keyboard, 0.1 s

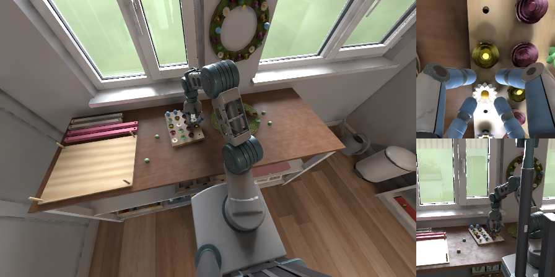R -89 665 607, 0 100 0, -90 0 43, 45, tips 0 -32 157, 32 0 157, 0 32 157, -32 0 157. Base. Camera 1490, 0 82 57, 100 0 0

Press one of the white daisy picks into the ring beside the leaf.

> d1 r5 z17
